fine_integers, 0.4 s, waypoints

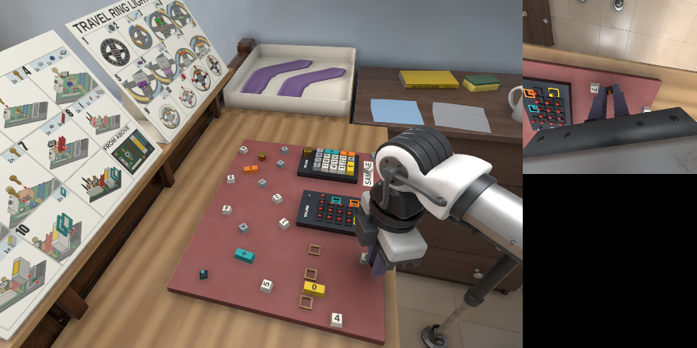R 524 155 928, -1 0 -100, -40 92 1, 13. Camera 606 467 1387, 25 -70 -67, -96 -29 -6
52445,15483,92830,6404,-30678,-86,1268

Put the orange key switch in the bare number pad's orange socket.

55507,4747,94317,17931,-25781,-90,0
